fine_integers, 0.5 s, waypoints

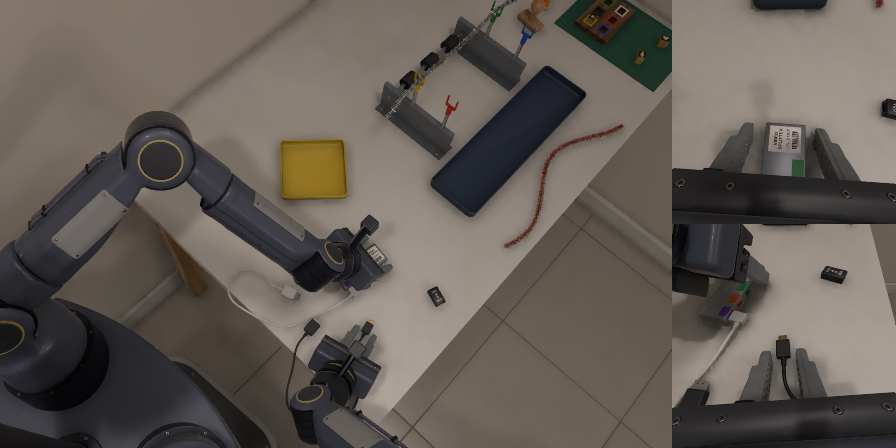R 435 -217 15, 79 13 -60, 17 -99 0, 25. L 576 -134 17, 63 -15 -77, -23 -97 0, 64. Camera 146 -309 1158, 35 22 -91, 63 -77 6
43524,-21678,1527,-27372,-2260,-13595,2458,57603,-13385,1652,28616,-3302,10406,6355

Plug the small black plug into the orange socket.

43480,-21636,1546,-27441,-2052,-13642,0,57605,-13429,1626,28585,-3299,10476,3160
